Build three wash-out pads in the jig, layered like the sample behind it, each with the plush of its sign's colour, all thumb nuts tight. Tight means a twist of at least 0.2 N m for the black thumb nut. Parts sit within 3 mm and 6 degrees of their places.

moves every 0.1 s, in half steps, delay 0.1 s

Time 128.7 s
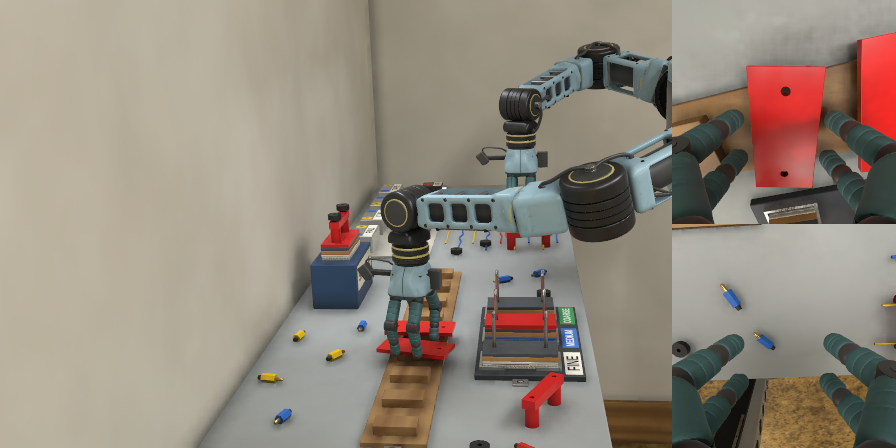C514 R588618725500600500522500598061t519462631i519539631m481538631r481461631e642551778 L522642610500600500542500591061t519539631i519461631m481461631r481538631e585578567

hold
hold
Lt500494500i500505500m500505500r500495500
hold
Li500505500m500505500r500495500
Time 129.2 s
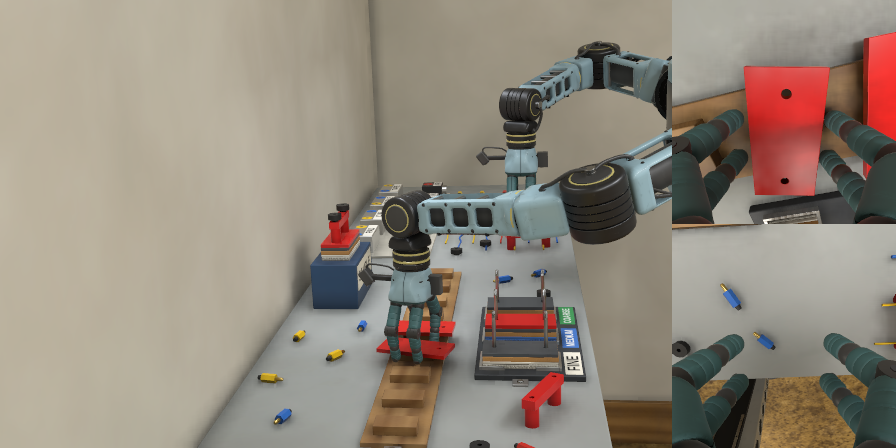C514 R588618725500600500522500598061t519462631i519539631m481538631r481461631e642551778 L522644610500600500542500591060t519538631i519462631m481462631r481538631e586578567

Lt500495500i500505500m500505500r500495500
Lt500498500i500504500m500504500r500496500
Lt500493500i500512499m500512499r500489499
Lt500488498i500520496m500519496r500481496
Lt500486497i500521495m500521495r500479495
hold
Li500520496m500520496
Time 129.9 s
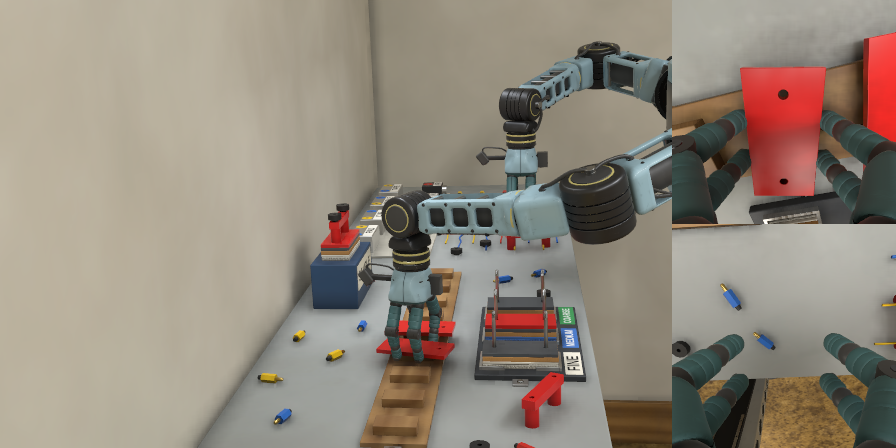C514 R588618725500600500522500598061t519462631i519539631m481538631r481461631e642551778 L522644610500600500542500591050t519533631i519466631m481467631r481533631e586578567

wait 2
L504494499
L504472501
L510444500500498500500
L525416501500496500500
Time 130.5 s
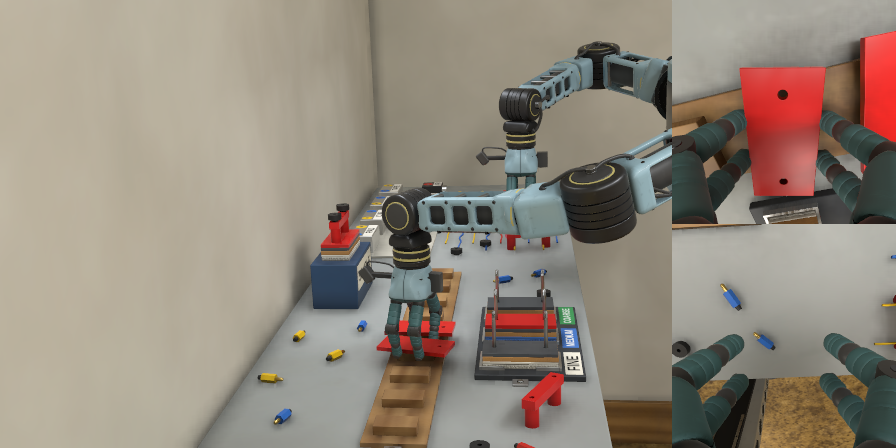C514 R588618725500600500522500598061t519462631i519539631m481538631r481461631e642551778 L522641610500600500542500591050t519532630i519466631m481466631r481533631e586578567

L545400501500492500500
L572402501500488500500
L595418503500484498500
L613444501500482498500
